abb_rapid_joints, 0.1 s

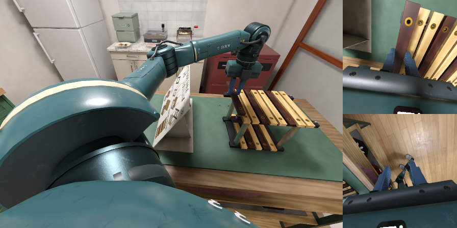R joints 140 74 -126 107 -74 99 -103, 388 -391 322, 0 1 -100, -73 -68 0, 46. L joints 86 46 -73 72 -97 102 77, 554 331 251, 0 0 -100, 78 -62 0, 23. Torso joints 473. Base. Head 57 43. Camera 74 70 567, 40 62 -68, 84 -54 0
T_ROB_R: MoveAbsJ [140.1,74.3,-125.6,106.9,-73.9,99.0,-103.3], vmax, fine, tool0;
T_ROB_R: g_MoveTo 45.5;
T_ROB_L: MoveAbsJ [85.9,45.7,-73.2,72.1,-97.2,102.4,76.9], vmax, fine, tool0;
T_ROB_L: g_MoveTo 22.9;
Set_torso [473.3];
Set_base [0.0,0.0,0.0];
Set_head [57.2,42.9];

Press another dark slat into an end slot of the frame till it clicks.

T_ROB_L: MoveAbsJ [84.2,45.9,-73.5,72.2,-97.7,100.6,76.7], vmax, fine, tool0;
T_ROB_L: g_MoveTo 0.0;
Set_head [57.1,42.9];
